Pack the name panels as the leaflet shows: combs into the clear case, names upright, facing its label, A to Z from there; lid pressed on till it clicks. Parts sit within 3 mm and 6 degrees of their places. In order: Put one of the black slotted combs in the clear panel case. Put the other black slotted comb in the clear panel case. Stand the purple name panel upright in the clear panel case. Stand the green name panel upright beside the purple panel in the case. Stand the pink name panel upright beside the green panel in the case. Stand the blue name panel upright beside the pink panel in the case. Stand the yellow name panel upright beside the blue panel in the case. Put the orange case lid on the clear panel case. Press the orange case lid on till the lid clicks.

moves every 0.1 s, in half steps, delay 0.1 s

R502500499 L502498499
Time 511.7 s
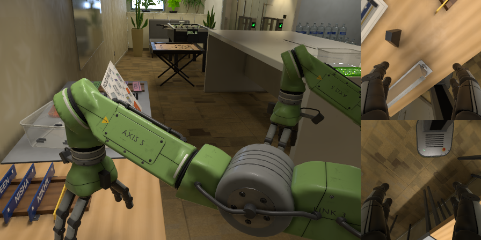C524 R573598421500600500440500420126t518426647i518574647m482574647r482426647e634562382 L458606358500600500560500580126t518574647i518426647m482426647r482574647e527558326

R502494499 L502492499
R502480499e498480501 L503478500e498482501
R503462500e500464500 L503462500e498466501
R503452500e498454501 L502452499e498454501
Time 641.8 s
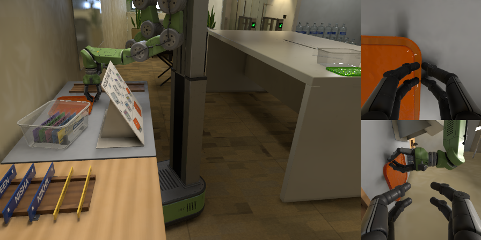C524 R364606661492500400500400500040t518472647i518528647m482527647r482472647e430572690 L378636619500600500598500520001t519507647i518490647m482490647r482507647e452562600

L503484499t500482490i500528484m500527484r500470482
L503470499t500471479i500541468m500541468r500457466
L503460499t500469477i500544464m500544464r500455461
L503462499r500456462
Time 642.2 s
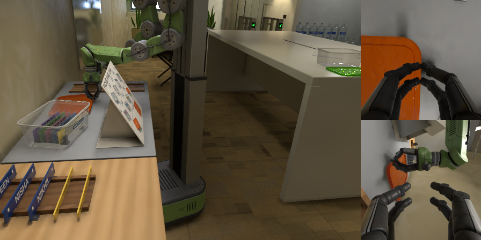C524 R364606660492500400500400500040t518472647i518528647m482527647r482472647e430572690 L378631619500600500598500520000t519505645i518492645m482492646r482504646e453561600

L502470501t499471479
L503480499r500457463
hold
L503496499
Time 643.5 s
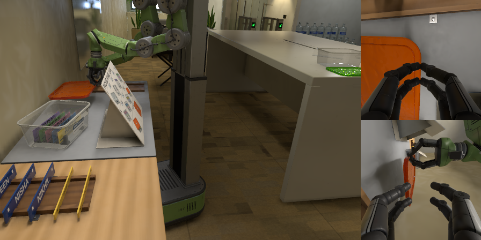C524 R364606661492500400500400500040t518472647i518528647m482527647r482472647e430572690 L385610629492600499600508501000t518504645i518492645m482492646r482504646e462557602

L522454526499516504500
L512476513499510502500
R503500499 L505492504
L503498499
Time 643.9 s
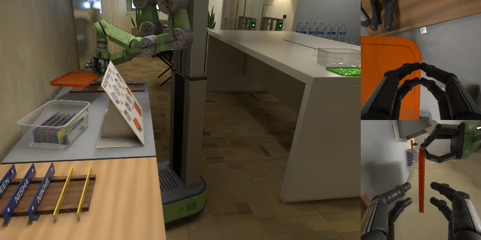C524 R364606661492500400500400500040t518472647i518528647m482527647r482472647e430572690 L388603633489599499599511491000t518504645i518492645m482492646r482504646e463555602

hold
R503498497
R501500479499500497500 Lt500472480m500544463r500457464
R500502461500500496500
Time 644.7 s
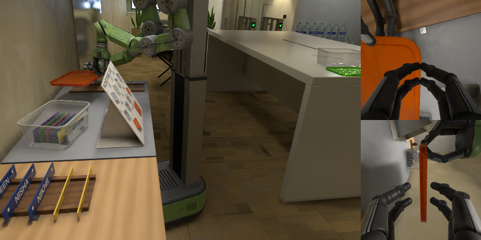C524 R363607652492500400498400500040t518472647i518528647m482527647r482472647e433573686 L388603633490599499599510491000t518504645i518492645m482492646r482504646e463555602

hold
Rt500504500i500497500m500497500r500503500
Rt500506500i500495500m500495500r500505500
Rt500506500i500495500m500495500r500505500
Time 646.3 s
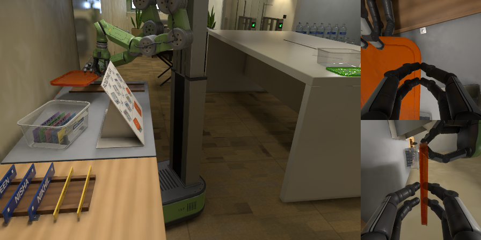C524 R364607651491500400498400500002t519492648i518510648m482510647r482491647e433573686 L388603633489599499599510491000t519504645i518492645m482492646r482504646e463555602

Rt500516492i500480490m500481491r500518491
Rt500528483i500462476m500463476r500533477
Rt500535474i500452461m500453461r500543462 Lt500478486i499536475m499536474r499465476
Ri500454463m500455463r500542464 Lt500492496i500514494m500514494r500487494
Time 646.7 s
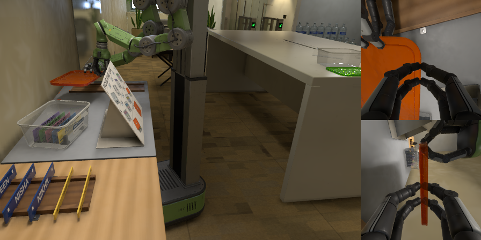C524 R364607651491500400498400500000t519494647i518508646m482508646r482494646e433573686 L388603633489599499599510491000t519504645i518492645m482492646r482504646e463555602

Rm500456464r500542464 Lt500501500i500500501m500500501r500500501
Ri500455464m500457465 Lt500501500i500499500m500499500r500501500
Rt500534475 Lt500501499i500499499m500499499r500501499
Lt500501500i500499499m500499499r500501499
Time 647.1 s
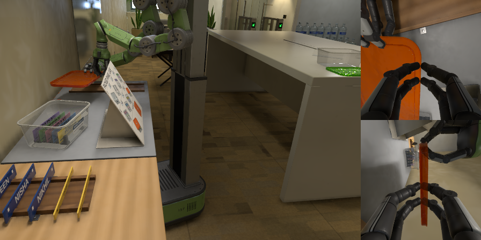C524 R364607651491500400498400500000t519495646i518508646m482507645r482494646e433573686 L388602633489599499599511491001t519507645i518490646m482489647r482507647e463555602

Lt500506500i500495499m500495499r500507499
Lt500510501i500491500m500491500r500512500
Lm500493500r500510500
Lt500505501i500496501m500497501
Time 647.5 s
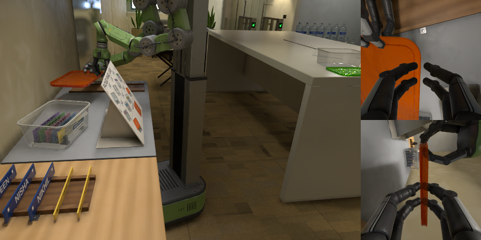C524 R363607651491500400498400500000t519495646i518508646m482507645r482494646e433573686 L388603633489599499599511491017t519516646i518483646m482482646r482516646e463555602

L503492499
L503464499
L503434499
R503498499 L503416499r500500501
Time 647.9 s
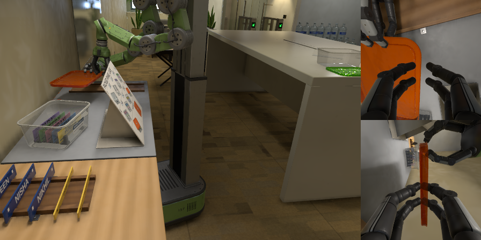C524 R363607651491500400498400500000t519495646i518508646m482507645r482494646e433573686 L388596633489599499599511491020t519518646i518482646m482482647r482518646e463552603

L504420500
L503448499
L503480499
hold
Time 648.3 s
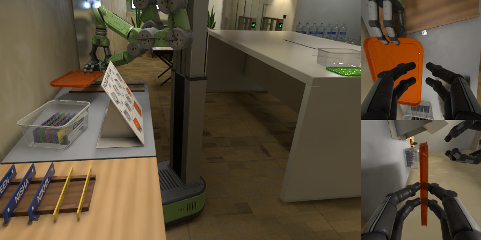C524 R364607651491500400498400500000t519495646i518508646m482507645r482494646e433573686 L388585633489599499599511491020t519518646i518482646m482482647r482518647e462546603

hold
Ri500455465r500542463
R503498499
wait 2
L503496475
L502490449
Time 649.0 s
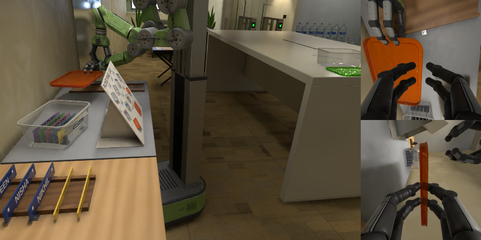C524 R363607651491500400498400500000t519495646i518508646m482507645r482494646e433573686 L388585633489599499599511491020t519518646i518482646m482482647r482518647e462546603

L501484417501500498500
L502480394
R497496497498498499500 L500480382500500496500
R489492496499496497500 L499480380
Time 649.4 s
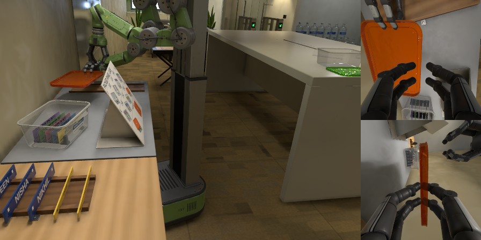C524 R363607651491500400498400500000t519495646i518508646m482507645r482494646e432573686 L388582615490600500599510491020t519518646i518482646m482482647r482518647e464545596

R479490494500494496500 L496482381499500497500
R472488494499494491500 L493484382499498497500
R475488493498494489500 L491484383499500497500
R478486492499494485500 L490486381499500497500
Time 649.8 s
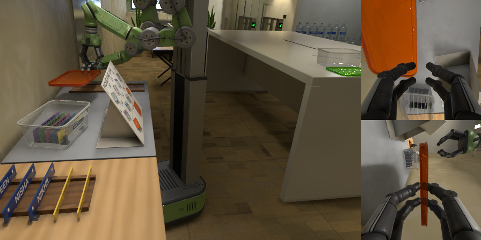C524 R359605650495499400493400501000t519495646i518508646m482507645r482494646e426572688 L387579591492600500599508492020t519518646i518482646m482482647r482518647e463544590

R482486491500492478500e466480506 L490488381497500497500e465502463
R485488490500492472500 L490488381499500497500e463500462
R486488491500494461500 L487488382499500497500e462494458
R489490489499494451500 L485490381499500497500
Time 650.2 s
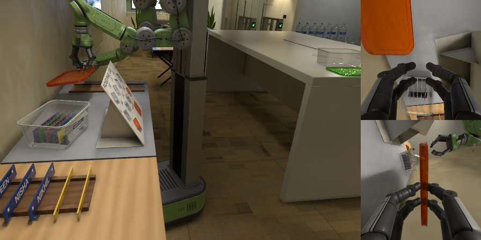C524 R354603648500500400476403500000t519495646i518508646m482507645r482494646e419568689 L384576566495600501599505491020t519518646i518482646m482482647r482518647e456543581

R491490490499494440500e482490502 L483492382497500497500e459478450
R492490488501494436500e474490501 L479492385e458470448
R494490487501494434500e485492501 L477492385498500499500e457462445
R497490486501494434500e490498498 L475494386498500499500e454460440
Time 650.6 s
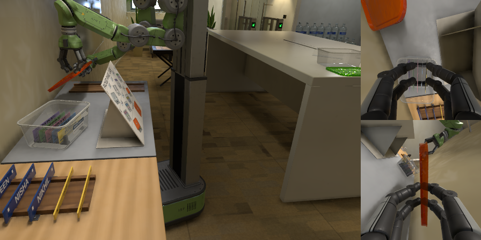C524 R352601646504499400438422498000t519495646i518508646m482507645r482494646e415565689 L380575542498600501600502491020t519518646i518482646m482482647r482518647e447537570

R499492487501494436500m500457466r500543462 L474496383498500499500
R499490487502494439500 L472494387498500499500
R501490485502496439500 L477494408498500499500
R502492484503496437500 L484496434
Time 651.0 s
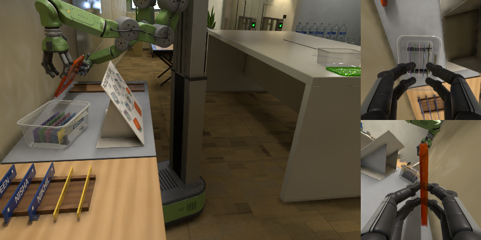C524 R351600643508499400410457493000t519495646i518508646m482508645r482495646e413564689 L375574519500600501600500491020t519518646i518482646m482482647r482518647e438529557

R504492484503496437500 L493498467
R504492484503496437500e491496495 L499496491
R505494482503496435500e499504491
R503494480503496435500e497504490
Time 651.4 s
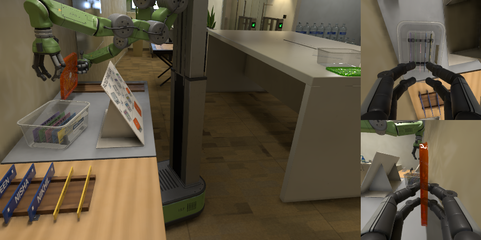C524 R352599639510497401401502490000t519495646i518508646m482508645r482494646e412563688 L373574512500600501600500491020t519518646i518482646m482482647r482518647e436528554

R504492478504496438500e497500492
R505494474504496438500e500502489
R505494470504496438500e502502488
R506494466504498439500
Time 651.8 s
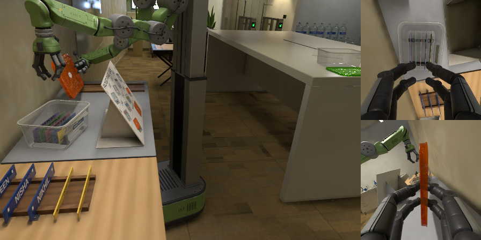C524 R352598634512497401412546488000t519495646i518508646m482508645r482494646e412563685 L373574512500600500600500491020t519518646i518482646m482482647r482518647e436529554

R509492460502498439500
R513494454503498437500e513504482
R515494444502498439500e519508479
R516494435501498441500
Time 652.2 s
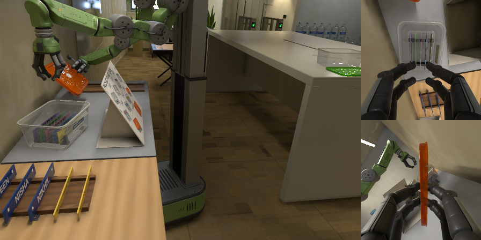C524 R354597626512495401441580489000t519495646i518508646m482507645r482494646e415563682 L373574513500600500600500491020t519518646i518482646m482482647r482518647e436529554

R517494432500500444500 L503498499
R519496426499500451500
R522496420500500461500
R524498415499500470500
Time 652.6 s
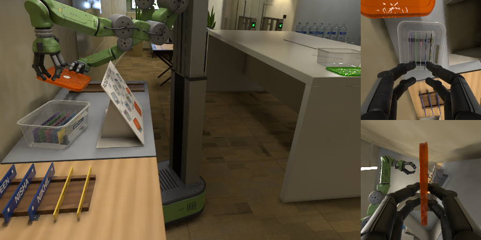C524 R357596611510492401475596489000t519495646i518508646m482507645r482494646e419563677 L373574512500600500600500491020t519518646i518482646m482482647r482518647e436529554

R527502407499504474500
R528502397498506476500
R533504391497506480500
R535506391497508484500
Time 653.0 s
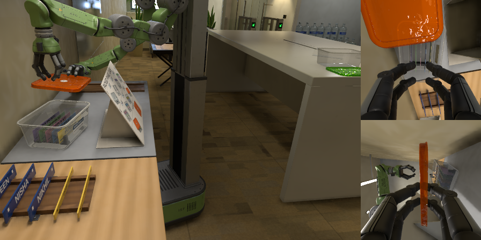C524 R362596590506490401494599489000t519495646i518508646m482507645r482495646e423564671 L373574512500600500600500491020t519518646i518482646m482482647r482518647e436529554

R534508399497510490500i500456466r500543461
R534508410499510497500
R533510418498510499500
R533510425499510502500e508504473
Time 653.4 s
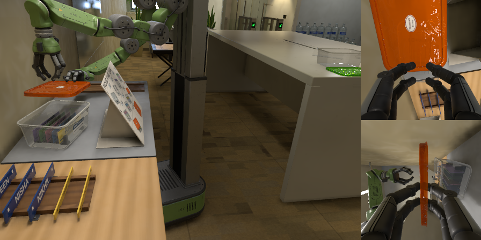C524 R369598570500488401500599488000t519495646i518508646m482507645r482495646e426566666 L373574512500600500600500491020t519518646i518482646m482482647r482518647e436529554

R533514431499512502500e506502472
R530514437499512502500
R527514450499510502500
R519510467499508502500
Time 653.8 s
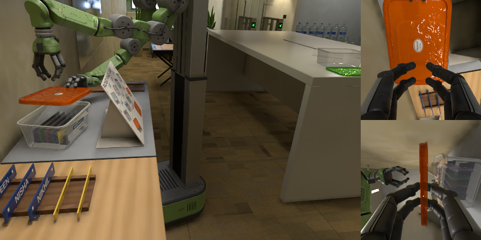C524 R375601556493488401499599488000t519495646i518508646m482507645r482495646e428567661 L373574512500600500600500491020t519518646i518482646m482482647r482518647e436529554

R510504485
hold
hold
R501498503500500500500
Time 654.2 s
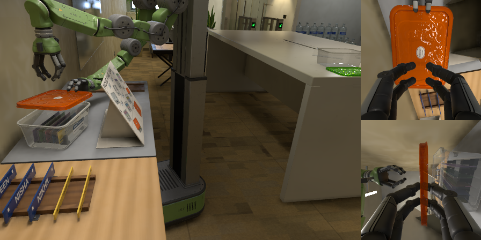C524 R376602552490488401498599488000t519495646i518508646m482507645r482495646e428567660 L373574512500600500600500491020t519518646i518482646m482482647r482518647e436529554

hold
hold
R501498503 L500498504
R500498504 L500498506
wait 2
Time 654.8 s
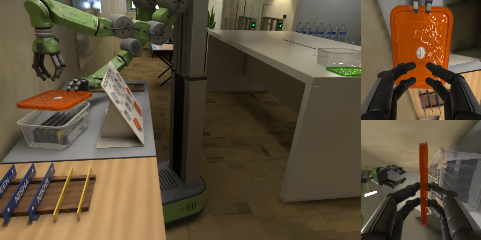C524 R376603553490488401498599488000t519495646i518508646m482507645r482495646e428567660 L373574512500600500600500491020t519518646i518482646m482482647r482518647e436529554

hold
R501502503500500500500m500457467r500543460
R501510503502500501500
R500518504504500500500
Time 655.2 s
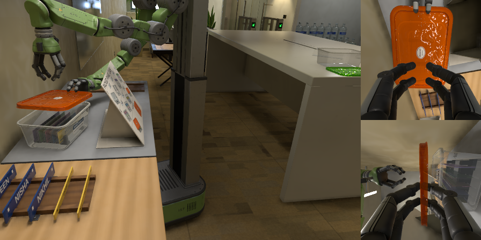C524 R376604553490489401498599489000t519495646i518508646m482508645r482495646e428567660 L373574513500600500600500491020t519518646i518482646m482482647r482518647e436529554

R500524504505502498500
R500524504504502500500
R502522505
R502520505502500501500
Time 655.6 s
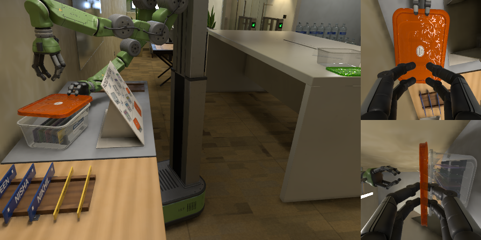C524 R376609553489492401499600492000t519495646i518508646m482508645r482495646e427568659 L373574513500600500600500491020t519518646i518482646m482482647r482518647e436529554

R501518503
R502514501e491508495
R501512503e496512499 Le496498499
Rt500534476i500456467m500459468r500545459e498508499
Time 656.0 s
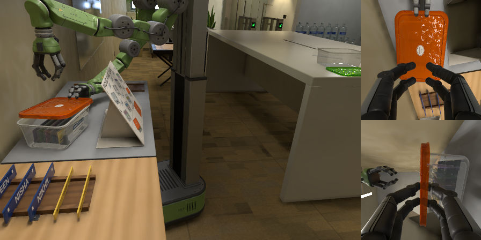C524 R376612553489492401499600492000t519495646i518508646m482506645r482493646e426570659 L373574513500600500600500491020t519518646i518482646m482482647r482518647e436529554

hold
hold
hold
R506504502
R507504503
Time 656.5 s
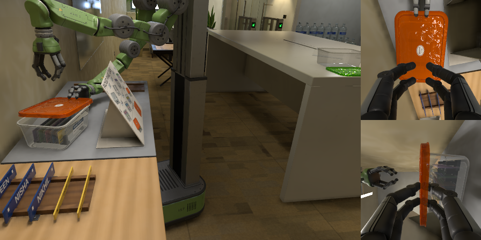C524 R376612553489492401499600492000t519495646i518508646m482506645r482493646e427570659 L373574513500600500600500491020t519518646i518482646m482482647r482518647e436528554

R510504502
R510504502
hold
hold
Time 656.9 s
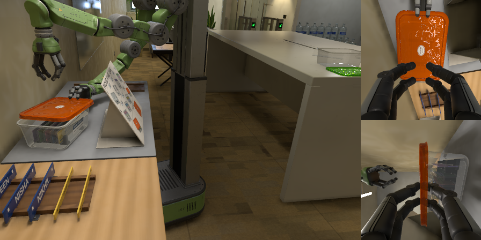C524 R377612553489492401498600492000t519494647i518507646m482507645r482494646e427570659 L373574513500600500600500491020t519518646i518482646m482482647r482518647e436528554

hold
Rt500529482i500463476m500465476r500539469
Rt500512494i500484493m500485493r500517491
Rt500499500i500500501m500500501r500500501
Ri500501500m500501500r500499500
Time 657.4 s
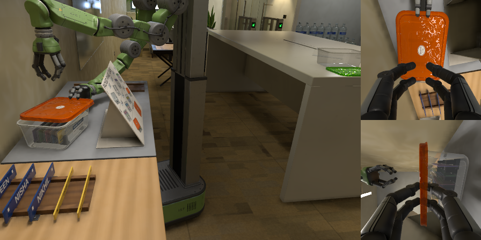C524 R377612553489492401498600492000t519492647i518508647m482507646r482492647e428570659 L373574513500600500600500491020t519518646i518482646m482482647r482518647e436528554

Rt500499499i500502499m500501499r500500499
Rt500500499i500502499m500502499r500500498
Rt500496499i500505500m500505500r500497499
Rt500489499i500511500m500512500r500490499
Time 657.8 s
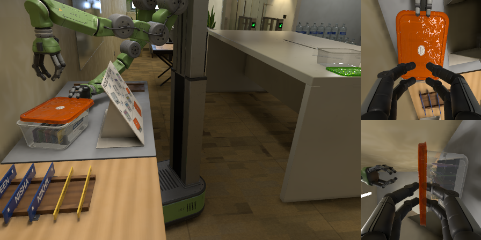C524 R377612553489492401499600493006t519489647i518511646m482510645r482489646e428570659 L373574512500600500600500491020t519518646i518482646m482482647r482518647e436528554

Rt500482499i500515501m500516501r500482500
R501498503t500488500i500511501m500512501r500487501
Rt500495501m500506501r500493501
Rt500501500r500499500
